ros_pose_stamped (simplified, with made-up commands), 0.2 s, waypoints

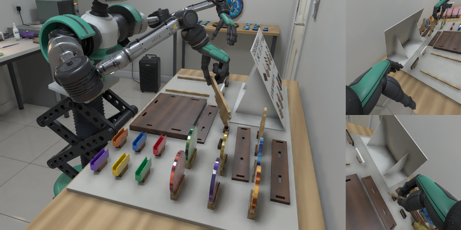R 579 -159 183, 0 0 -100, 88 48 0, 4, tips 16 34 124, 23 53 125, 7 54 125, -9 40 58, -21 39 53. L 503 432 187, -23 -32 -92, -82 57 0, 96, tips 15 12 123, 21 -106 124, 4 -106 125, -13 -107 122, -28 -104 102. Base. Camera 717 -1011 501, -27 84 -46, 95 31 1
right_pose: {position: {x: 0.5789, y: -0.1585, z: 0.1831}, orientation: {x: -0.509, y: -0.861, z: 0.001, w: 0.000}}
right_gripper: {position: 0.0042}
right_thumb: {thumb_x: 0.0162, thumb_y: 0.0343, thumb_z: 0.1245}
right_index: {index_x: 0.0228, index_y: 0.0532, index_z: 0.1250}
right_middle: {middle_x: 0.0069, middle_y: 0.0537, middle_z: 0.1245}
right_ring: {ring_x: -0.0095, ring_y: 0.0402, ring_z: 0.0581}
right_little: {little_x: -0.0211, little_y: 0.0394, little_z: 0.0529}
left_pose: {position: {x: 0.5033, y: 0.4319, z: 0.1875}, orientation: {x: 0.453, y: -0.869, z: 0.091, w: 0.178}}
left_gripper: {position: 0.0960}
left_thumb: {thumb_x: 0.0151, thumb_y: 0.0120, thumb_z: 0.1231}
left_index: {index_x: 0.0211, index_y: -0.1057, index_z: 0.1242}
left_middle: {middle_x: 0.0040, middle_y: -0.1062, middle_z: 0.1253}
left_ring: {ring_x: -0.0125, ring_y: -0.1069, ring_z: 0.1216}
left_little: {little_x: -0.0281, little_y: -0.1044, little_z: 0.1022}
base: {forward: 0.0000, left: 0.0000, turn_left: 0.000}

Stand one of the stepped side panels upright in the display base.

right_pose: {position: {x: 0.5653, y: -0.1376, z: 0.1825}, orientation: {x: -0.437, y: -0.900, z: 0.002, w: 0.007}}
right_gripper: {position: 0.0000}
right_thumb: {thumb_x: 0.0156, thumb_y: 0.0545, thumb_z: 0.1173}
right_index: {index_x: 0.0209, index_y: 0.0444, index_z: 0.1214}
right_middle: {middle_x: 0.0060, middle_y: 0.0462, middle_z: 0.1214}
right_ring: {ring_x: -0.0100, ring_y: 0.0411, ring_z: 0.0569}
right_little: {little_x: -0.0209, little_y: 0.0401, little_z: 0.0520}
left_pose: {position: {x: 0.5030, y: 0.4319, z: 0.1877}, orientation: {x: 0.453, y: -0.869, z: 0.091, w: 0.177}}
